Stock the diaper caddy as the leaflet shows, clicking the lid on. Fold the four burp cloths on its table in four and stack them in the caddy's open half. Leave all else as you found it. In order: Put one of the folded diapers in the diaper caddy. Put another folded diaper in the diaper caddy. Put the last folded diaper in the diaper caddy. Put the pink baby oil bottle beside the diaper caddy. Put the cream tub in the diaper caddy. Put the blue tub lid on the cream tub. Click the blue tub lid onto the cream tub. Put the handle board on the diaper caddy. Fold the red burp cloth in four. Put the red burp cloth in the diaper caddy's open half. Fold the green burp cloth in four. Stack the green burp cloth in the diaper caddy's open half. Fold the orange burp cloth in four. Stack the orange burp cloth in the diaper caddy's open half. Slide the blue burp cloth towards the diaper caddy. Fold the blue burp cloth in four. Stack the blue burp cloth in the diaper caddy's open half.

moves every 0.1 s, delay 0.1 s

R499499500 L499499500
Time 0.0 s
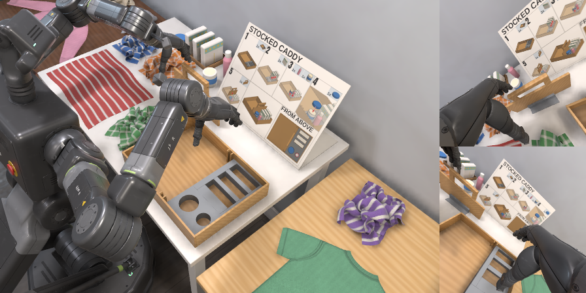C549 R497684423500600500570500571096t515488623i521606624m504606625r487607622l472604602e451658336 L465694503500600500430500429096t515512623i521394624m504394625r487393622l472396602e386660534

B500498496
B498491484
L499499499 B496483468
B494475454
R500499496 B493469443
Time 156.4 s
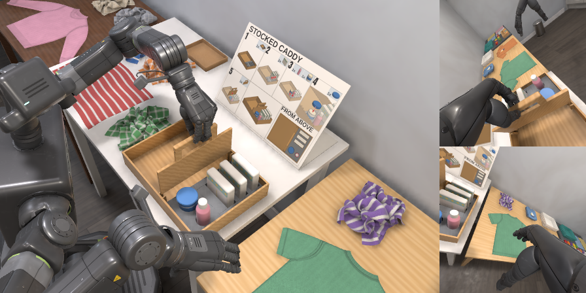C549 R494684332500600500594500534096t515488623i521606624m504606625r487607622l472604602e414658274 L487686419501600496432503573008t516468625i524445626m507444625r490457555l478458551e433666502

L498498502
hold
Lt507468486m499508497
hold
hold
L499499500500500499500
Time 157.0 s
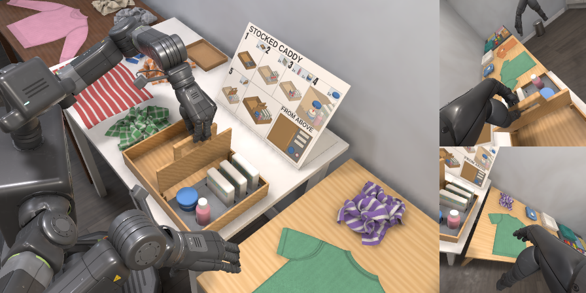C549 R494684332500600500594500534096t515488623i521606624m504606625r487607622l472604602e414658274 L487686420501600496432503573008t516468625i524445626m507444625r490457555l478458551e433666502

hold
L499500500
L499501500
L498502500
L498503500
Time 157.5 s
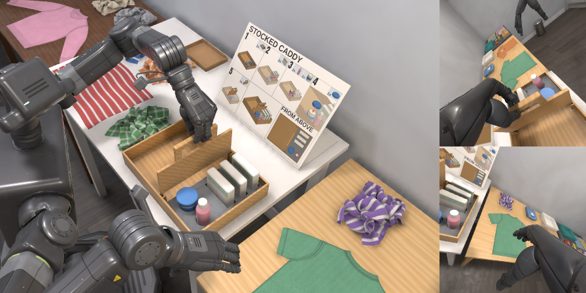C549 R494684332500600500594500534096t515488623i521606624m504606625r487607622l472604602e414658274 L487686419502600497432504573008t516468625i524445626m507444626r490457555l478458551e433667502

L499503501500501499500
L499504501
L499503501500500500500
L499502500
L499501500
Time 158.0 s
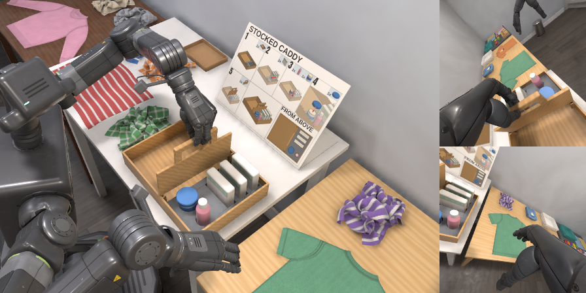C549 R494684332500600500594500534096t515488623i521606624m504606625r487607622l472604602e414658274 L487689419502600496433504574008t516468625i524445626m507444626r490457555l478458551e433668503

L499501500
hold
hold
L498499501
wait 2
L499500501
L499501501
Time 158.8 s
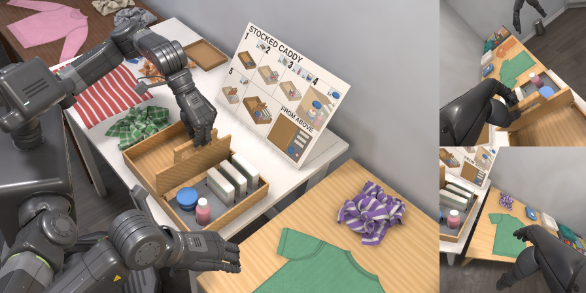C549 R494684332500600500594500534096t515488623i521606624m504606625r487607622l472604602e414658274 L487690419502600496433504574008t516468625i524445626m507444626r490457555l478458551e433669503

L498503501
L498505500
L498507500t508468486m498509495e498501503
L499508500
L499509500
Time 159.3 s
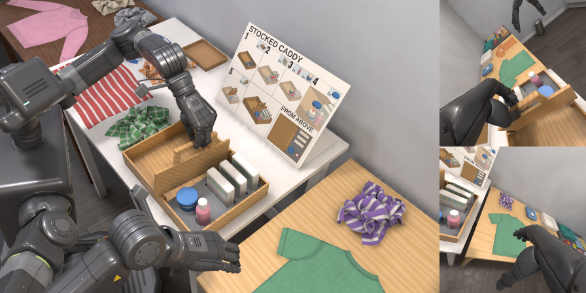C549 R494684332500600500594500534096t515488623i521606624m504606625r487607622l472604602e414658274 L487692419502600496433504574008t516468625i524446626m507444626r490457555l478458551e433670504

L498510500
L498510501
L498513501
L499515501
L499517500t503467485i497516493m499513493
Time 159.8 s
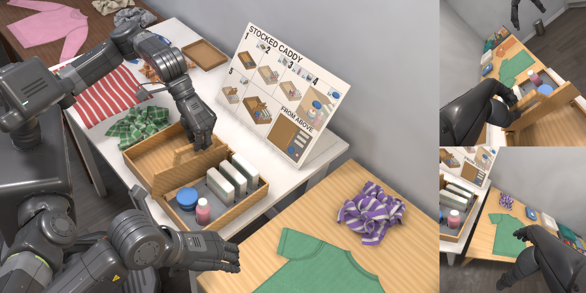C549 R494684332500600500594500534096t515488623i521606624m504606625r487607622l472604602e414658274 L487695419503600496432505574008t516468625i523446626m506444625r490457555l478458551e433671504

L499514501
L499513501
hold
Lt503483492i494512495m501505498
Li494512494
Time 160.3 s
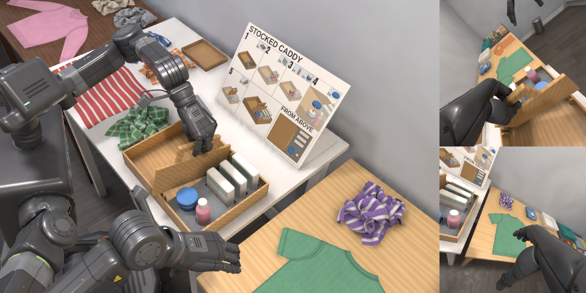C549 R494684332500600500594500534096t515488623i521606624m504606625r487607622l472604602e414658274 L487700419502600497433503574000t516453620i526451624m504453620r490457556l478458551e433673505

Li494514494
Lt503484493i496516492m500505497
Lm500506497
L499496501t503483492
L499493501i495517492m499506497
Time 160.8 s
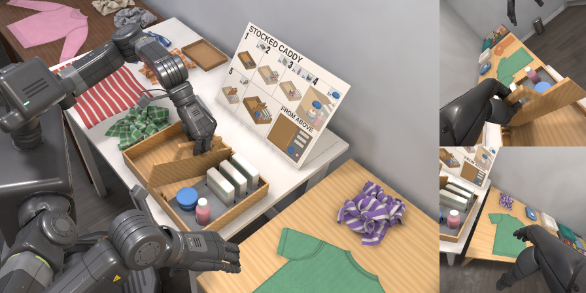C549 R494684332500600500594500534096t515488623i521606624m504606625r487607622l472604602e414658274 L487700419502600497433504574000t516453620i524450625m506453621r490457555l478458551e433673505

L499490501
L498488500t501482492
L498486500
L499485501t503481491m499506497
L499486501i495518492
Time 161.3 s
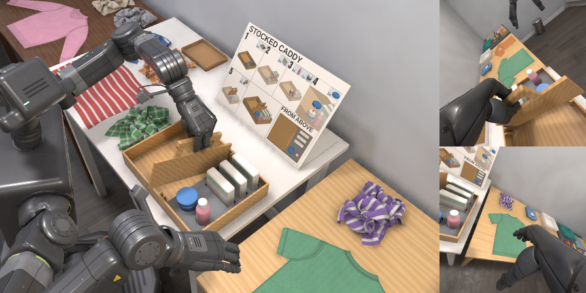C549 R494684332500600500594500534096t515488623i521606624m504606625r487607622l472604602e414658274 L487695419502600497433504574000t516453621i524449625m506454621r490457555l478458551e433671504

L498487501500500498500i495518491
L498489500501500497500
L498493501502499496500m502506496
L498496500502499496500i495517492
L497498501502498495500m501507496
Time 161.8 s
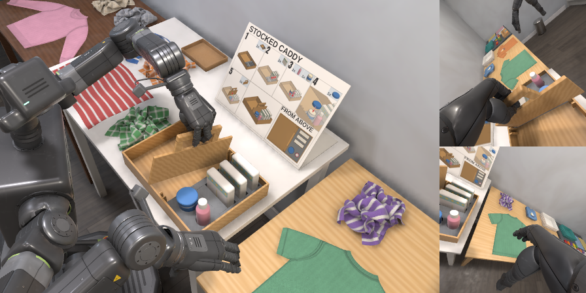C549 R494684332500600500594500534096t515488623i521606624m504606625r487607622l472604602e414658274 L487690419505600498432505573000t515453621i523451625m504454621r490457555l478458551e432668504

L497498501502498494500e495492502
L497499501503498493500i494519491
L496499501503499494500
L496500500503499494500t501480490i493520490
L498499501502498494500
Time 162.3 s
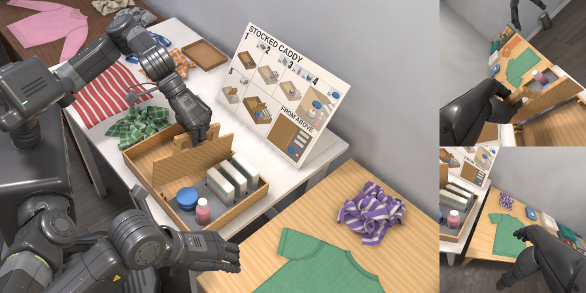C549 R494684332500600500594500534096t515488623i521606624m504606625r487607622l472604602e414657274 L486690419515599503431508572000t517454621i524449626m507455621r490457555l478458551e430665505

L498499501502498494500
L497500501502499495500i493519491
L497500500502499496500
L498499500501499497500
hold
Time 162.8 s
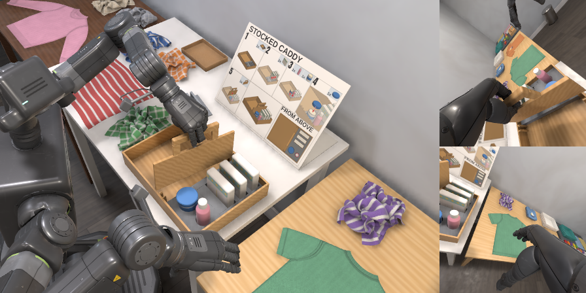C549 R494684332500600500594500534096t515488623i521606624m504606625r487607622l472604602e414657274 L486690420524597507430512571000t517454621i525449626m507455621r490457555l478458551e429664505

L499499501500500499500t502480490i493520490
hold
hold
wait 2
L499499501501500500500
L499499501501499501500
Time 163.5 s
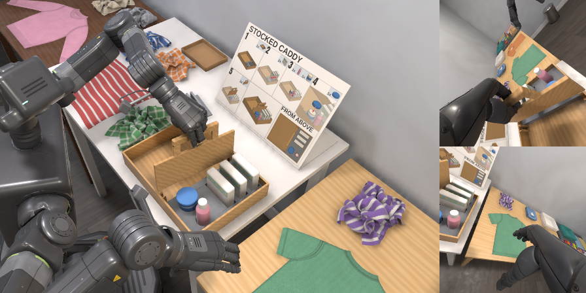C549 R494684332500600500594500534096t515488623i521606624m504606625r487607622l472604602e414657274 L486691420526596508430513570000t517454621i525450626m507455621r490457555l478458551e429664505

L499499501502498501500
L499499501502498501500
L499500500502498501500
L499500501502498501500
L500500501503498501500
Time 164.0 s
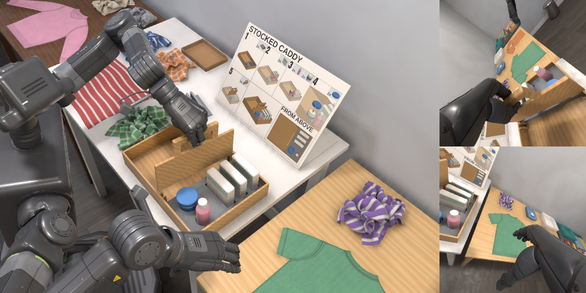C549 R494684332500600500594500534096t515488623i521606624m504606625r487607622l472604602e414657274 L486691420524596512428509569000t517454621i525450626m507455621r490457555l478458551e430662504

L500500501503498501500
L499500500502498501500
L499500501502498500500
L499500501502499500500
L499499501502499500500
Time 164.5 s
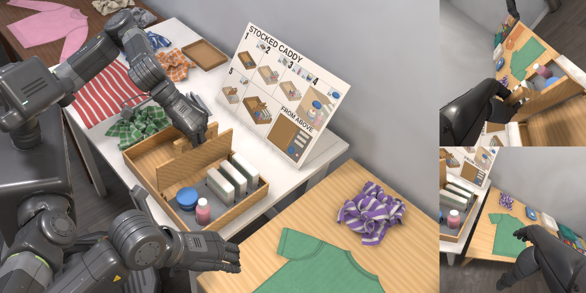C549 R494684332500600500594500534096t515488623i521606624m504606625r487607622l472604602e414657274 L486692420522596517426505567000t517454621i525450626m507455621r490457555l478458551e431661501

hold
hold
L499499501
hold
hold
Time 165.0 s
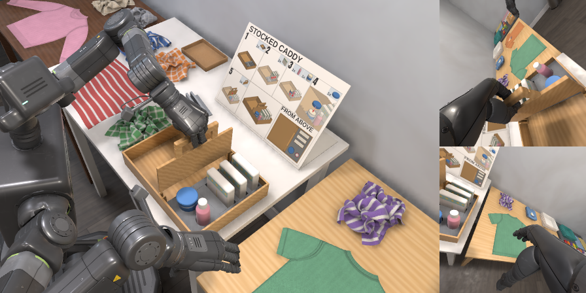C549 R494684332500600500594500534096t515488623i521606624m504606625r487607622l472604602e414657274 L486692420521596519425504566000t517454621i525450626m507455621r490457555l478458551e431660501

L499499500500500501500
L499500500
L499501501
L499502501
L499502501501500500500
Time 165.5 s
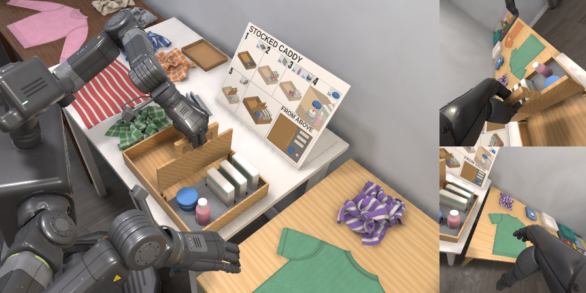C549 R494684332500600500594500534096t515488623i521606624m504606625r487607622l472604602e414657274 L486693420520596519425503566000t517454621i525450626m507455621r490457555l478458551e431660501

L499503501
L499503501
L499503501
L499503501
L500503501
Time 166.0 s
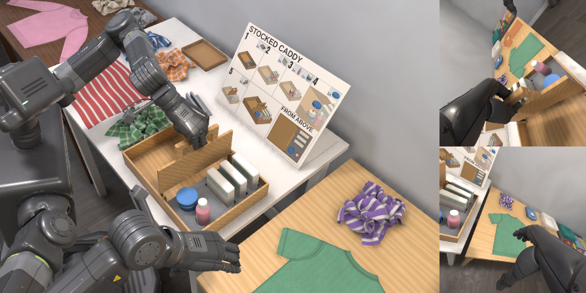C549 R494684332500600500594500534096t515488623i521606624m504606625r487607622l472604602e414657274 L486695420520596520425502566000t517454621i525450626m507455621r490457555l478458551e432661501

L501502502
L501501502i493519491
L500500502
Li493519491
L499499501
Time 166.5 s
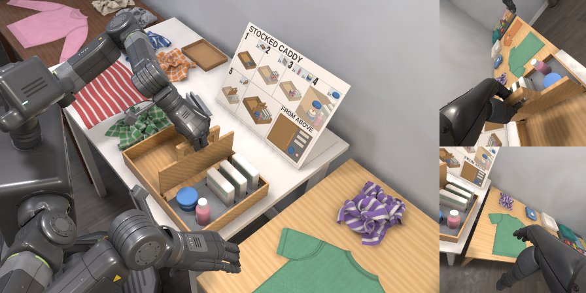C549 R494684332500600500594500534096t515488623i521606624m504606625r487607622l472604602e414657274 L487696421520596520425502566000t517454621i526450626m507455621r490457555l478458551e432662501

hold
hold
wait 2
L499499501500499499500
hold
L499500500500499499500
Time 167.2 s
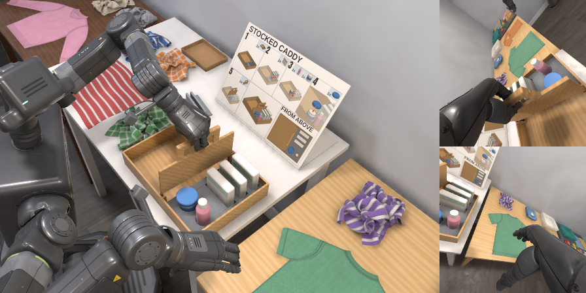C549 R494684332500600500594500534096t515488623i521606624m504606625r487607622l472604602e414657274 L487696421520596520425503566000t517454621i525449626m507455621r490457555l478458551e432662501

L499500500500499499500
L498501500
L498501500500500499500
L498501500501500498500
L498501499e499496499
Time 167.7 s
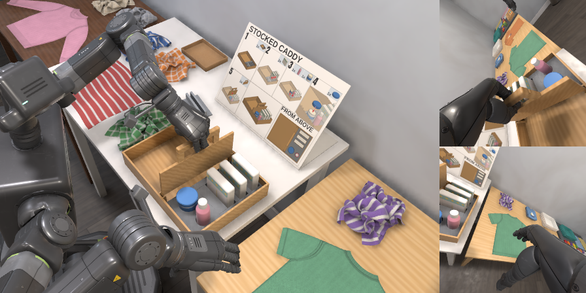C549 R494684332500600500594500534096t515488623i521606624m504606625r487607622l472604602e414657274 L487697421522596520424503565000t517454621i525449626m507455621r490457555l478458551e432662501

L497502499
L497502499501500499500
L498501500
L498500500
L498500500
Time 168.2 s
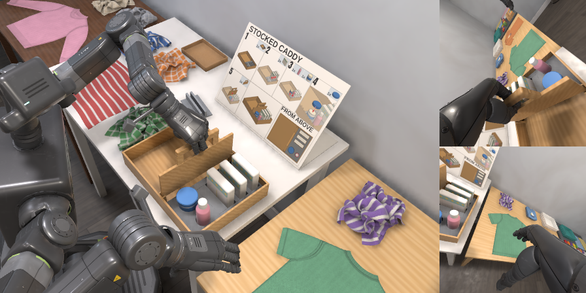C549 R494684332500600500594500534096t515488623i521606624m504606625r487607622l472604602e414658274 L487699420524595522424504565000t517454621i525449626m507455621r490457555l478458551e432661500

L498500500500500499500
Li492520490m498505497
L499499501
hold
Li493518491m501507495
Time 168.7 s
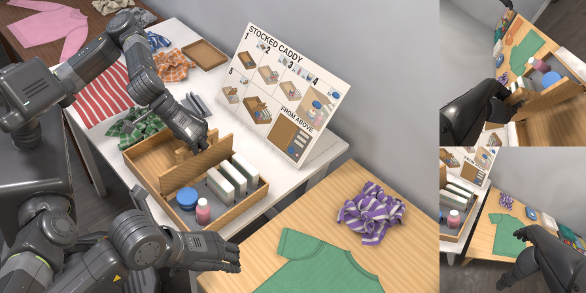C549 R494684332500600500594500534096t515488623i521606624m504606625r487607622l472604602e414658274 L486699420524594522424504565000t515453621i525451625m503455621r490457555l478458551e432662500

hold
hold
Lt503480490m499505497
L498500500
L497501500
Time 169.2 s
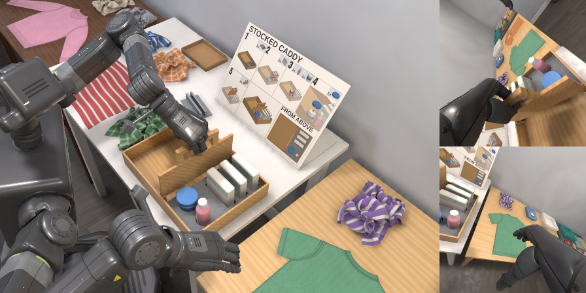C549 R494684332500600500594500534096t515488623i521606624m504606625r487607622l472604602e414658274 L487699420524594522424504565000t517454621i525450626m507455621r490457555l478458551e432662501

L497502500501500499500
L498503500
L498504499501500499500
L498505499
L498506500
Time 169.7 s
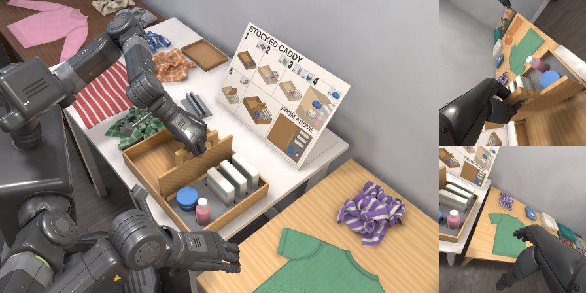C549 R494684332500600500594500534096t515488623i521606624m504606625r487607622l472604602e414658274 L486701420525594523424504565000t516454621i524450626m506455621r490457555l478458551e432662500

L498507501
L498507501
L498507500
L499506500
L499505500
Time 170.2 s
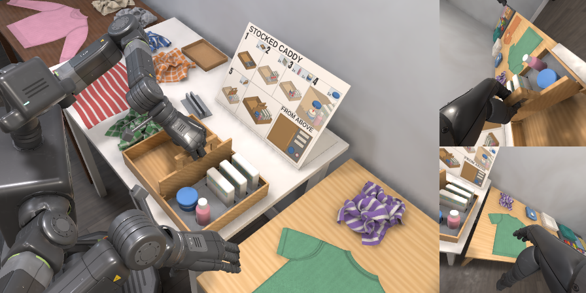C549 R494684332500600500594500534096t515488623i521606624m504606625r487607622l472604602e414658274 L486705420525594524424504565000t516454621i524450626m506455621r490457555l478458551e433664500

L499504501
L499503501
L499502501i493520490m499504498
hold
hold
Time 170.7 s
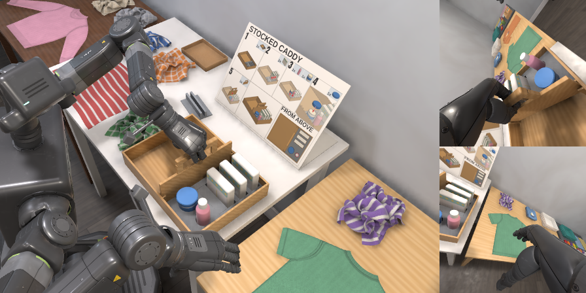C549 R494684332500600500594500534096t515488623i521606624m504606625r487607622l472604602e414658274 L486708420525594523424504565000t516454621i524450625m506456621r490457555l478458551e433665501

hold
hold
L499500501
hold
L499501500
hold
